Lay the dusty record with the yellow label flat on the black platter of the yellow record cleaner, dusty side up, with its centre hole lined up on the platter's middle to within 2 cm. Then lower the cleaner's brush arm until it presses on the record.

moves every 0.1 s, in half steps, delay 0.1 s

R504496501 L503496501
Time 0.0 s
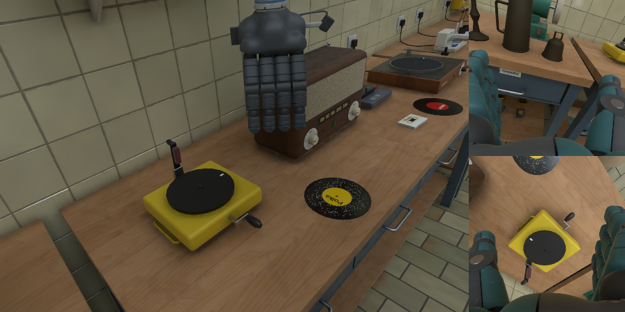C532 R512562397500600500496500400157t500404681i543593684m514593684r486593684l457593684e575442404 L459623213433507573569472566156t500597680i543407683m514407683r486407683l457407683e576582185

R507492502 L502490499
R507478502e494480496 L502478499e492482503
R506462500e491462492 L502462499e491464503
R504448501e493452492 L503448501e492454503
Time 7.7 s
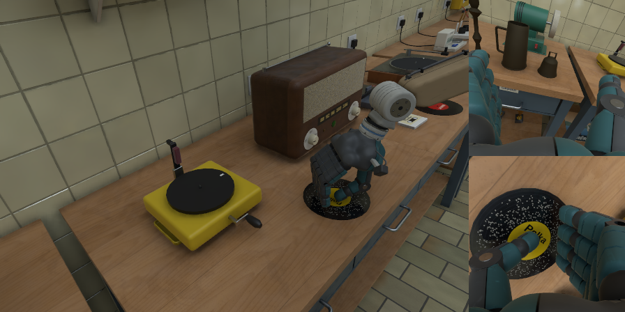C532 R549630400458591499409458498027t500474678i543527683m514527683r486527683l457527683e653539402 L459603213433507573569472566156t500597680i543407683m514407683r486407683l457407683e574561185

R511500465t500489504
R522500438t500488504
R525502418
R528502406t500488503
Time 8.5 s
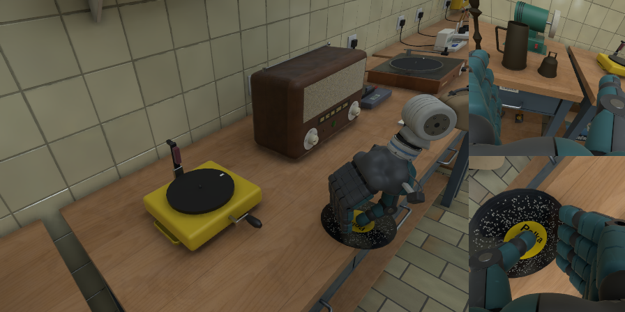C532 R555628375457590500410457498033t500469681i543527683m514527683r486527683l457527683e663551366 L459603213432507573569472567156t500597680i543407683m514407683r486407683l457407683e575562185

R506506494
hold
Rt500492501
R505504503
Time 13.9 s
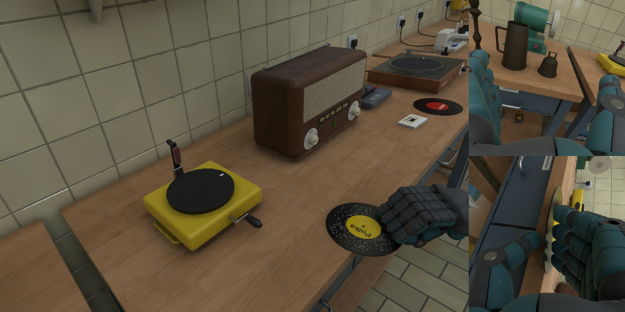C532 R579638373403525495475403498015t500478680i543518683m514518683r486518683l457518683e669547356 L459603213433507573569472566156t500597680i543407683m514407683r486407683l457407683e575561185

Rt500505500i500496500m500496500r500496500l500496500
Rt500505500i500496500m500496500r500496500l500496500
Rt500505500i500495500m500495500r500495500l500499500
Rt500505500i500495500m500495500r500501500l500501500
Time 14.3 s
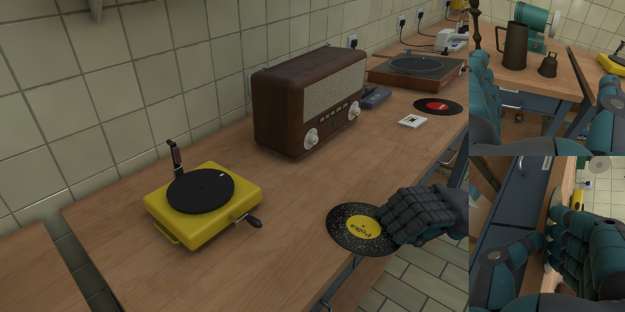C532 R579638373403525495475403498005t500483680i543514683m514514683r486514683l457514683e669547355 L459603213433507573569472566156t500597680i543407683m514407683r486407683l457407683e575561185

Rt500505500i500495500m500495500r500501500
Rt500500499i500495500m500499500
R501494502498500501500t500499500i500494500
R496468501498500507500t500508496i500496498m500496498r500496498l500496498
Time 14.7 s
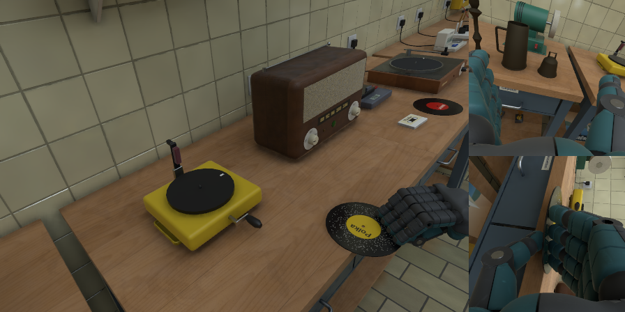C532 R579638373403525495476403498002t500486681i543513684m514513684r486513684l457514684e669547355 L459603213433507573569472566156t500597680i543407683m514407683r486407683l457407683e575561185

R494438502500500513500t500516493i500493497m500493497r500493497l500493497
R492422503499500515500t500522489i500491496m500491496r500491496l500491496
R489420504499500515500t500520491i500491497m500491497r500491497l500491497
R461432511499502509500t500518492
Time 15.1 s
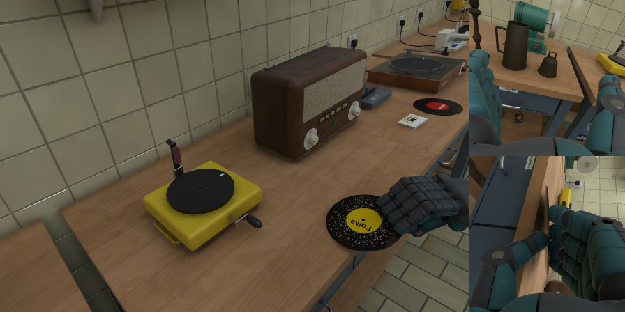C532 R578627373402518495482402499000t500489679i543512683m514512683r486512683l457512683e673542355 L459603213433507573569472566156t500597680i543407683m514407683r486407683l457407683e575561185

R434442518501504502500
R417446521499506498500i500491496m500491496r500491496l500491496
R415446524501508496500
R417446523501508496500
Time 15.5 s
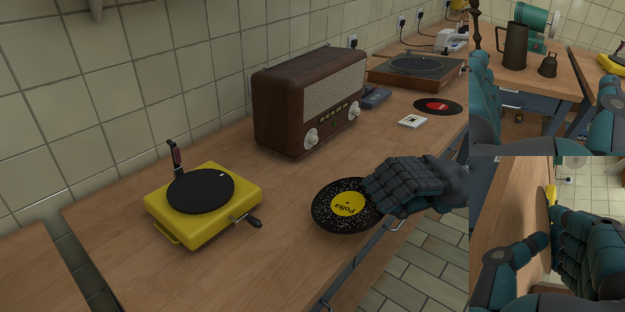C532 R563613377401516498484401500000t500489679i543511683m514511683r486511683l457511683e676539356 L459603213433507573569472566156t500597680i543407683m514407683r486407683l457407683e575561185

R419446523501508496500
R418446525501508496500
R414448527501508496500
R412452527501510496500
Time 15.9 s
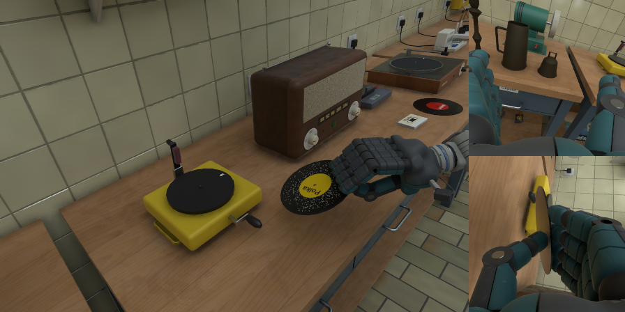C532 R547603381402520502480402500000t500489679i543511683m514511683r486511683l457511683e674540360 L459603213433507573569472566156t500597680i543407683m514407683r486407683l457407683e575561185

R413456529500512494500
R408462527499512492500
R404468523501510491500
R403474518501508489500
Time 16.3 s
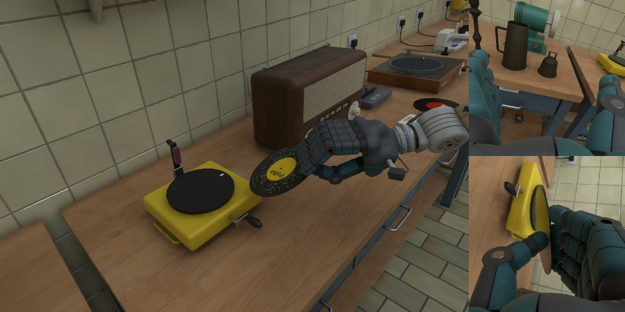C532 R527594387404526509474403502000t500489679i543511683m514511683r486511683l457511683e667546370 L459603213433507573569472566156t500597680i543407683m514407683r486407683l457407683e575561185

R401478512497508486500
R399480506496506482500
R399480502496504482500
R398476498498502482500
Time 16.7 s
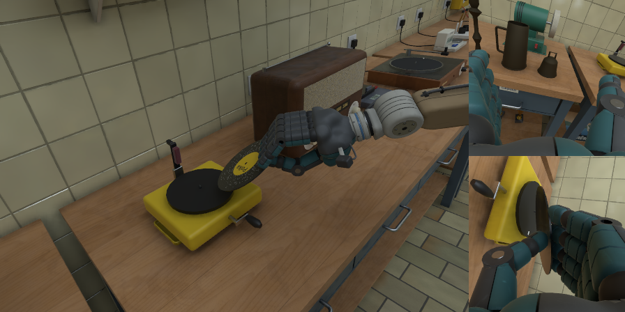C532 R503590389408538513463407505000t500489679i543511683m514511683r486511683l457511683e644560381 L459603213432507573569472567156t500597680i543407683m514407683r486407683l457407683e575562185

R406474497498502482500
R444480497
hold
R507498502500500500500
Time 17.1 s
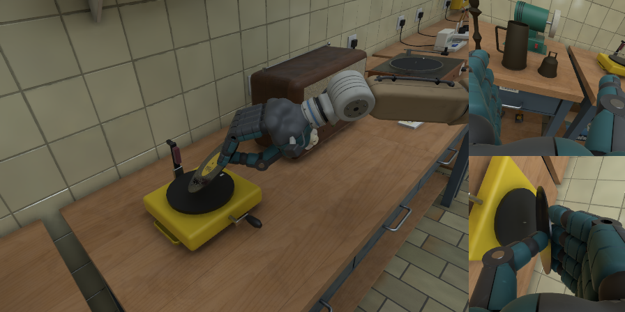C532 R487586389413547513453412507000t500489679i543511683m514511683r486511683l457511683e628565385 L459603213433507573569472566156t500597680i543407683m514407683r486407683l457407683e576562185

hold
hold
R499516498t500516492
R499532496
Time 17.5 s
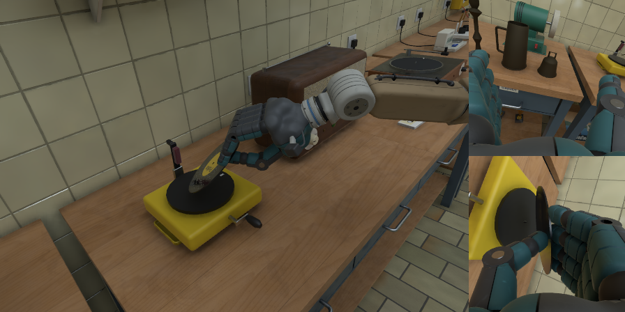C532 R488586389413547513454412507000t500489679i543511683m514511683r486511683l457511683e628566384 L460603213432507573569472567156t500597680i543407683m514407683r486407683l457407683e575561185

R504538494
R511534494
R520534496
R524532496
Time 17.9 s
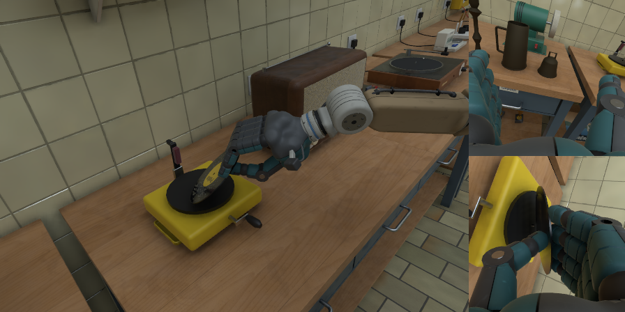C532 R488594388413547513454412507000t500489679i543511683m514511683r486511683l457511683e629567378 L459603213433507573569472566156t500597680i543407683m514407683r486407683l457407683e575562185

R525532498
R521534499
R519536500
R516536499
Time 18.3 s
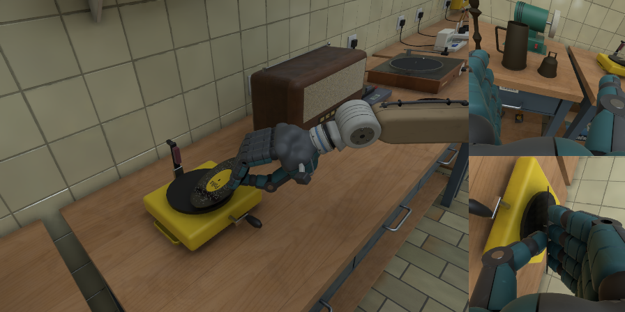C532 R492601387412546514454411507000t500488679i543511683m514511683r486511683l457511683e633567373 L459603213433507573569472566156t500597680i543407683m514407683r486407683l457407683e575562185

R516538499
R515536499
R513534500
R511530501
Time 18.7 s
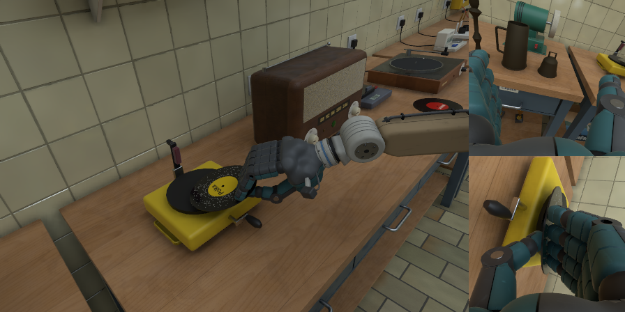C532 R495610386412546514455411506000t500486680i543511683m514511683r486511683l457511683e635568368 L459603213433507573569472566156t500597680i543407683m514407683r486407683l457407683e575562185

R507528502
R504524501
R503514501
Rt500522490i500493497m500493497r500493497l500493497
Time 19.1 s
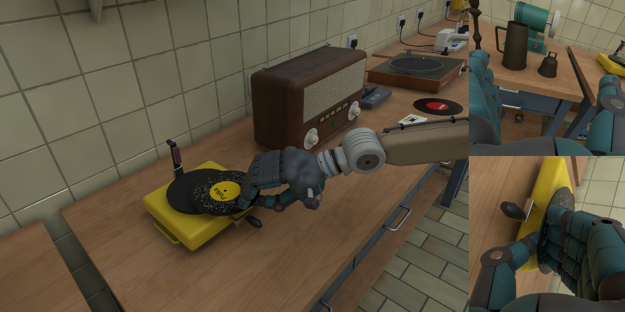C532 R496616386412546514455411506000t500484681i543511683m514511683r486511683l457511683e635568367 L459603213433507573569472566156t500597680i543407683m514407683r486407683l457407683e575562185

hold
hold
R503502501t500511496i500496499m500496499r500496499l500496499
R503504501t500499500i500499500m500499500r500499500l500499500
R501504502i500501500m500501500r500501500l500501500
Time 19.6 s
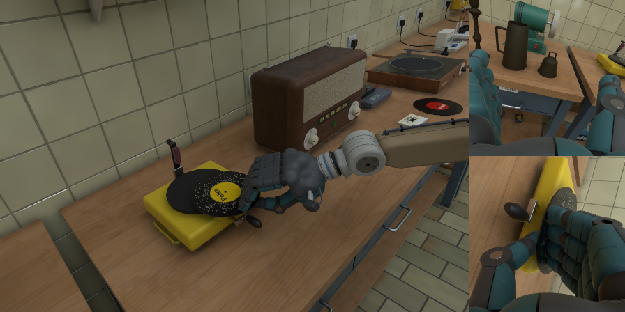C532 R497617386412546514455411506003t500483682i543511683m514511683r486511683l457511683e635568367 L459603213433507573569472566156t500597680i543407683m514407683r486407683l457407683e575562185

R501502502t500499499i500502500m500502500r500502500l500502500
R501502502t500500499i500503500m500503500r500503500l500503500
Rt500499499i500503500m500503500r500503500l500503500
R503500501t500492499i500509500m500509500r500509500l500509500
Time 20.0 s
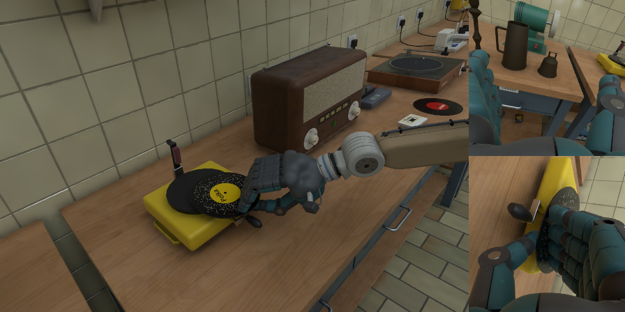C532 R496618386413547514454412507008t500481682i543514683m514514683r486514683l457514683e634569367 L459603213433507573569472566156t500597680i543407683m514407683r486407683l457407683e575562185

R504500501t500486498i500514500m500514500r500515500l500516500
R518502496499502496500i500511500m500511500r500512500l500512500
R532500494498504494500t500493499
R541498491500504494500
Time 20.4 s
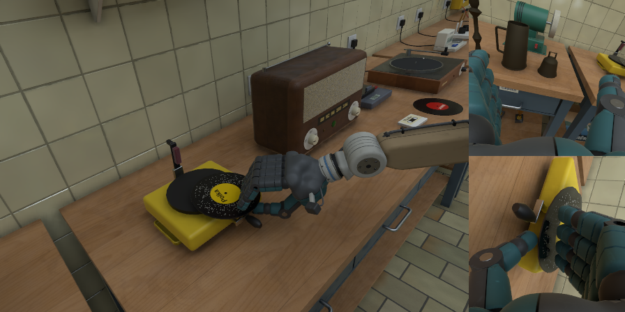C532 R499618386414548514452412508031t500470680i543527683m514527683r486527683l457527683e635568366 L459603213433507573569472566156t500597680i543407683m514407683r486407683l457407683e575562185

R539492489499504492500
R525468494497506484500
R506444500493510479500
R486434509494512477500
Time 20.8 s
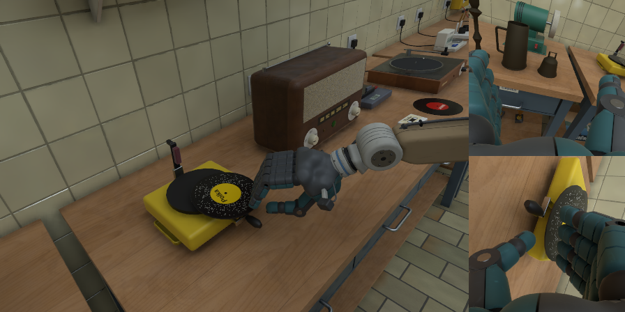C532 R505614383419556517445417511033t500469680i543528683m514528683r486528683l457528683e641567362 L460603213432507573569472566156t500597680i543407683m514407683r486407683l457407683e575562185

R471440514494514475500
R450458521491514473500
R433478527491514473500
R424490532491514473500
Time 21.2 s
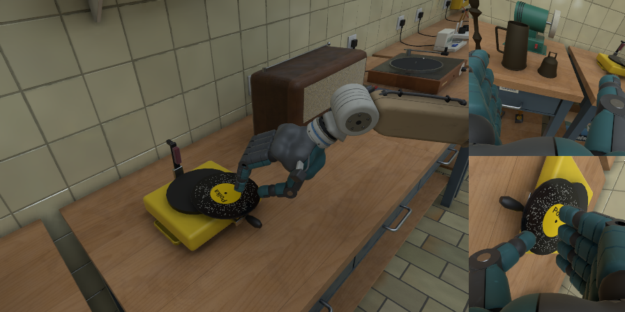C532 R496605387435573520431432523033t500469680i543528683m514528683r486528683l457528683e620571374 L459603213433507573569472566156t500597680i543407683m514407683r486407683l457407683e575562185

R424494532491514473500
R424492532491514473500
R432492529492512477500
R458492518496508487500
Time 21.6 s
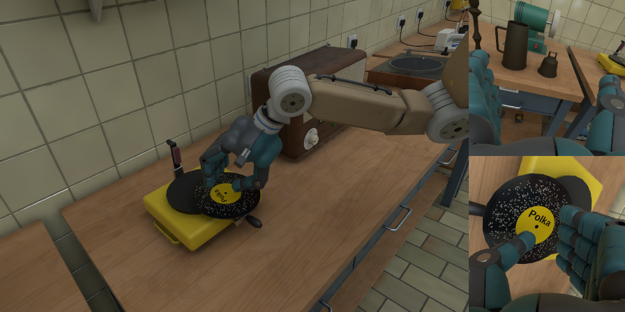C532 R481605393450584521423446534033t500469680i543528683m514528683r486528683l457528683e598570383 L459603213432507573569472567156t500597680i543407683m514407683r486407683l457407683e576562185

hold
R504496501500500500500
hold
R502500499
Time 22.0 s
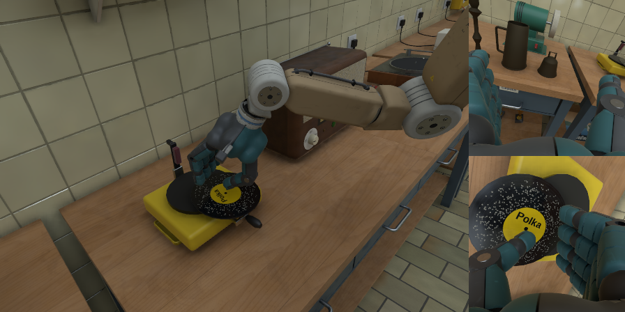C532 R478604395455587521421450536033t500469680i543528683m514528683r486528683l457528683e588568386 L460603213432507573569472567156t500597680i543407683m514407683r486407683l457407683e576562185

R496510493
R494518487
R497520491
R501516497
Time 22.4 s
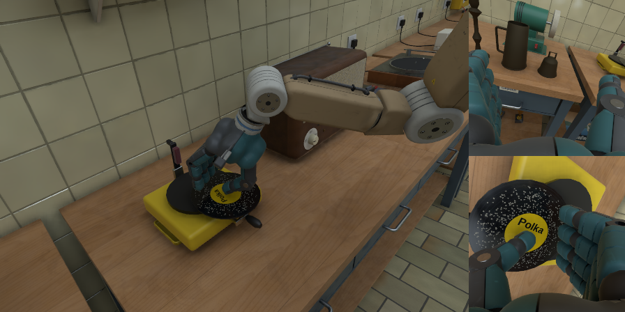C532 R476607393455587521421450536033t500469680i543528683m514528683r486528683l457528683e587569383 L459603213433507573569472566156t500597680i543407683m514407683r486407683l457407683e576562185

R504508501
Rt500500501
Rt500499501
hold
R499502504t500498501
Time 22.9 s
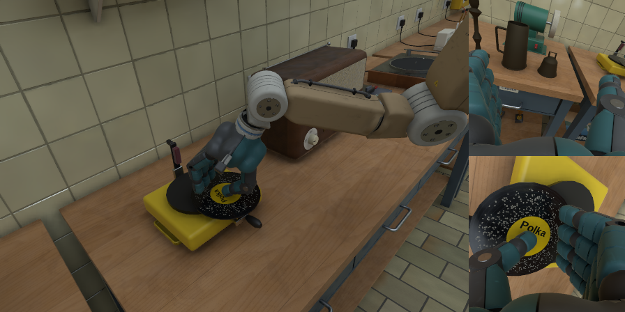C532 R477608392454586521421450536031t500471680i543528683m514528683r486528683l457528683e588570382 L459603213433507573569472566156t500597680i543407683m514407683r486407683l457407683e576562185

R487500511t500497501
R472498518
R465498522
R463498523t500497502
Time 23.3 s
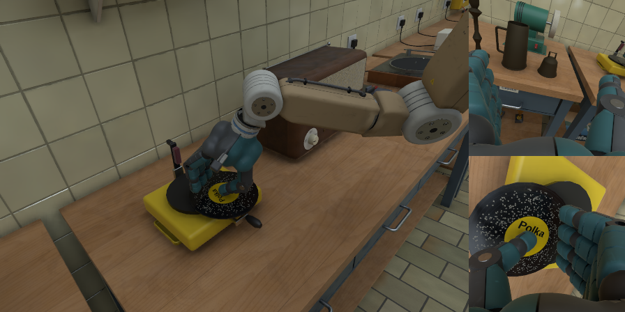C532 R474608394455587521421450536031t500470680i543528683m514528683r486528683l457528683e584569383 L459603213433507573569472566156t500597680i543407683m514407683r486407683l457407683e576562185

R465498522t500496502
R465498522
R466500524
R467500521
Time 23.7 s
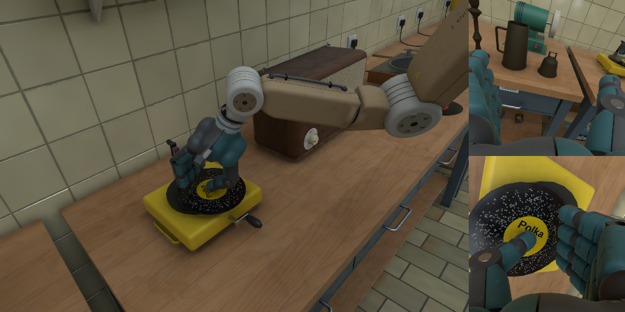C532 R465607398455587521421450536032t500470681i543528683m514528683r486528683l457528683e575565387 L459603213433507573569472566156t500597680i543407683m514407683r486407683l457407683e576562185

R480502515
hold
hold
hold
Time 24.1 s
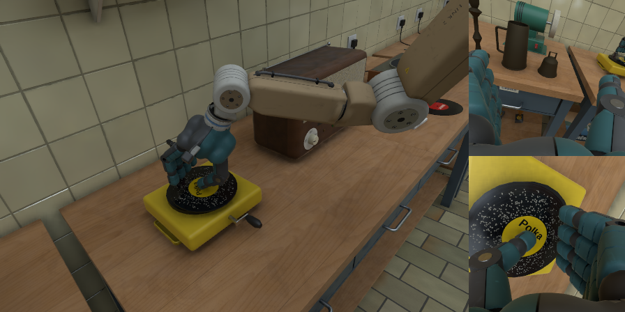C532 R461606400455587521421451536032t500470681i543528683m514528683r486528683l457528683e572564387 L459603213433507573569472566156t500597680i543407683m514407683r486407683l457407683e576562185

Rt500496501
hold
R504502505
R503492503
R504486501
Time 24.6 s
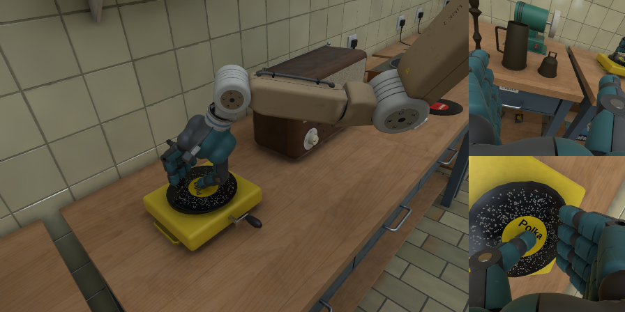C532 R461606400455587521421450536032t500469681i543528683m514528683r486528683l457528683e573564387 L459603213433507573569472566156t500597680i543407683m514407683r486407683l457407683e576562185

R508490497t500498500
R511500496t500501499
R509510497t500502499
R504514499
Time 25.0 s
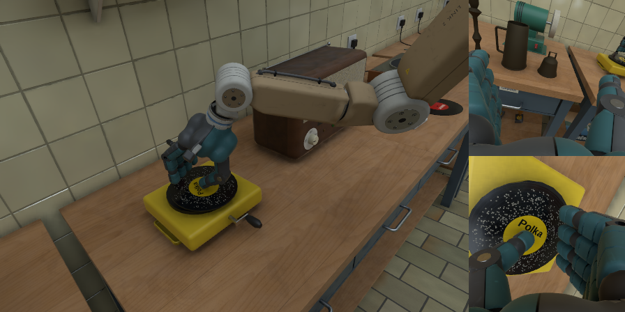C532 R462606399454587521421450536035t500467681i543528683m514528683r486528683l457528683e574564387 L459603213433507573569472566156t500597680i543407683m514407683r486407683l457407683e576562185

hold
hold
hold
hold
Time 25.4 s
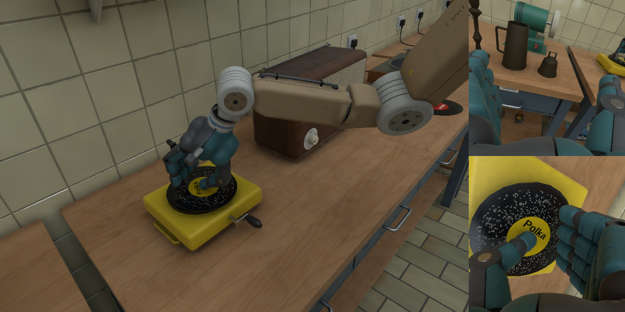C532 R462607399454586521421450536031t500471680i543528683m514528683r486528683l457528683e574565386 L459603213433507573569472566156t500597680i543407683m514407683r486407683l457407683e576562185

Rt500498501
hold
R500504506t500497501
R495502510t500497502
R493502511t500496502
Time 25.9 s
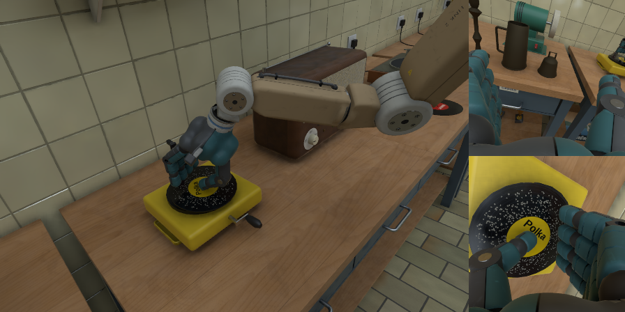C532 R462607399454587521421450536031t500471680i543528683m514528683r486528683l457528683e573564387 L459603213433507573569472566156t500597680i543407683m514407683r486407683l457407683e576562185

R491502511
R494502513
R492502515t500496501
R494504515
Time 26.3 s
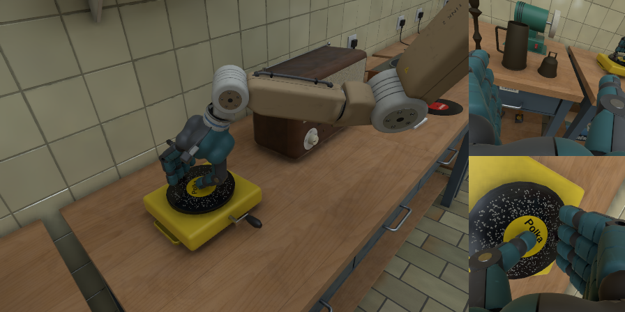C532 R460606400455587521421450536032t500470680i543528683m514528683r486528683l457528683e572564387 L459603213433507573569472566156t500597680i543407683m514407683r486407683l457407683e576562185

R494504513
Rt500497501
hold
hold
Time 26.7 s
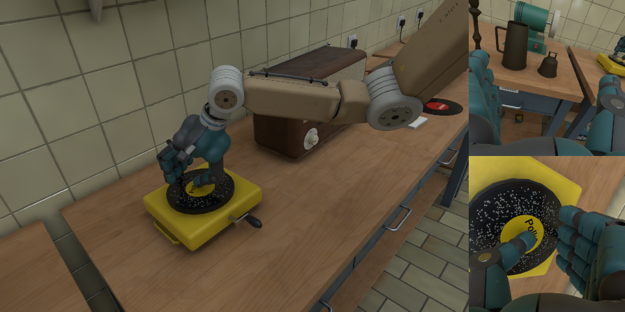C532 R458607402455587521421450536033t500469680i543528683m514528683r486528683l457528683e570563388 L459603213433507573569472566156t500597680i543407683m514407683r486407683l457407683e576562185

R504470501501502502500t500495500i500503500m500503500r500503500l500503500
R503444503501506502500t500488500i500508500m500508500r500508500l500508500
R501430504503516503500t500486500i500513501m500513501r500513501l500513501
R502434506504528505500t500487499i500514500m500514500r500514500l500514500
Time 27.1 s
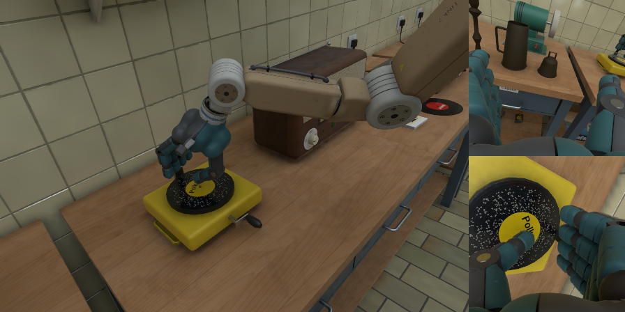C532 R458602402454586522423449538040t500465681i543531683m514531683r486531683l457531683e570562389 L459603213433507573569472566156t500597680i543407683m514407683r486407683l457407683e576562185

R500438506504534507500
R497446509506534506500i500505500m500505500r500505500l500505500
R483460525506526506500t500498500
R469476540504518505500
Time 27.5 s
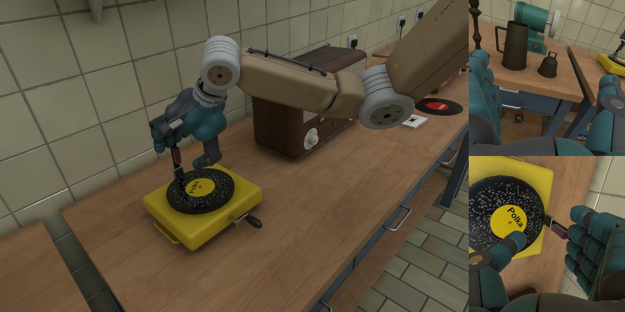C532 R458589404457583535435445552064t500454680i543544683m514544683r486544683l457544683e565561387 L459603213433507573569472566156t500597680i543407683m514407683r486407683l457407683e576562185

R459492549
R459502547
R467512540500500500500
R478520528
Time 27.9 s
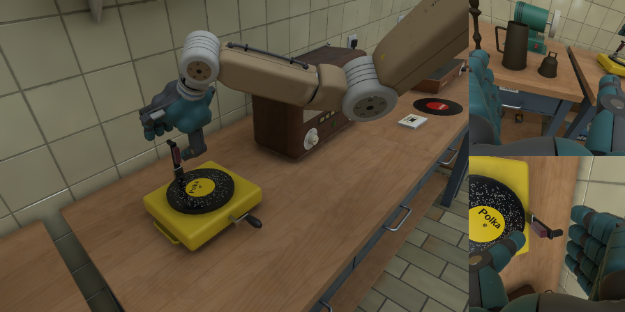C532 R450587413459582539440443556066t500453680i543544684m514544684r486544684l457544684e557556389 L459603213433507573569472566156t500597680i543407683m514407683r486407683l457407683e576562185

R490526514
R501530502
R506532498
R504530499
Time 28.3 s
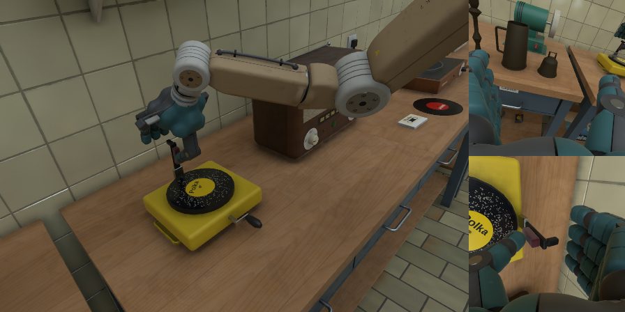C532 R446593417459582540440443557066t500453680i543544684m514544684r486544684l457544684e555555389 L459603213432507573569472566156t500597680i543407683m514407683r486407683l457407683e576562185

R504518499
R502504499
hold
hold
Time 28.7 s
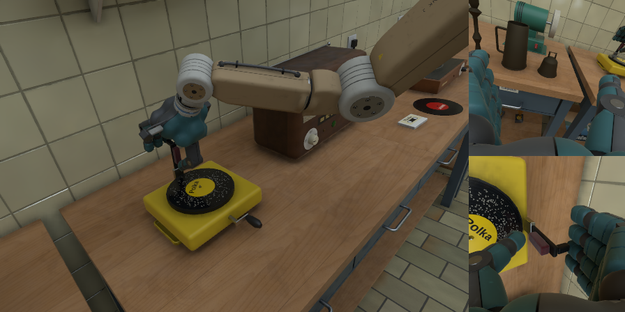C532 R446598417458582540441443556066t500453680i543544684m514544684r486544684l457544684e556556388 L459603213433507573569472566156t500597680i543407683m514407683r486407683l457407683e576562185

hold
hold
hold
R504494499
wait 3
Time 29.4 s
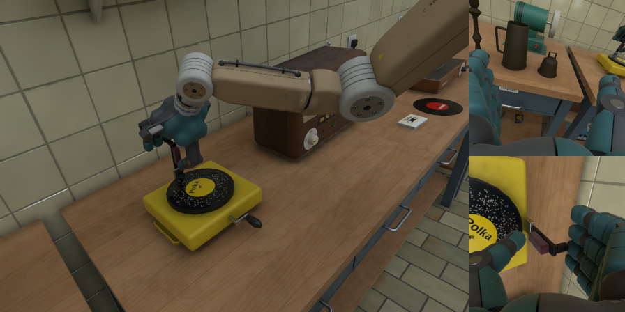C532 R447597417458582540441443556066t500453680i543544684m514544684r486544684l457544684e557556388 L459603213433507573569472566156t500597680i543407683m514407683r486407683l457407683e576562185

R509496495t500505500i500495500m500495500r500495500l500495500
R515492489
R520490485t500505500i500495500m500495500r500495500l500495500
R518492484t500505500i500495500m500495500r500495500l500495500
R518494484t500505500i500495500m500495500r500495500l500495500
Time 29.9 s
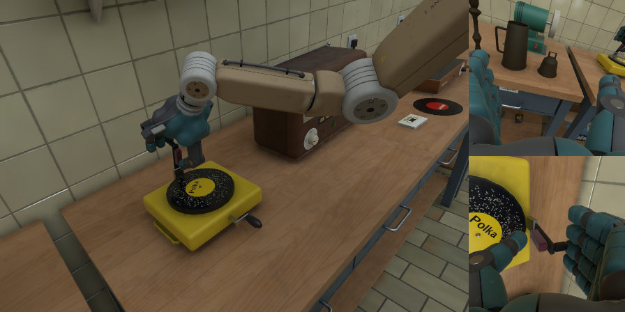C532 R449596414458582540441442556057t500457680i543539684m514539684r486539684l457539684e559558387 L459603213433507573569472566156t500597680i543407683m514407683r486407683l457407683e576562185

R516494484t500505500i500496500m500496500r500496500l500496500
R516506486i500499500m500499500r500499500l500499500
R515520489t500508498i500497499m500497499r500497499l500497499
R514528491t500513497i500494499m500494499r500494499l500494499
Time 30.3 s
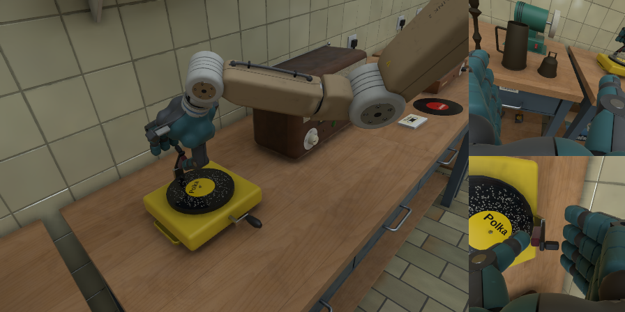C532 R452596411458582540441442556049t500461680i543535684m514535684r486535684l457535684e561560386 L459603213433507573569472566156t500597680i543407683m514407683r486407683l457407683e576562185

R512528492t500501500i500499500m500499500r500499500l500499500
R510530492
R509526491
R511516490
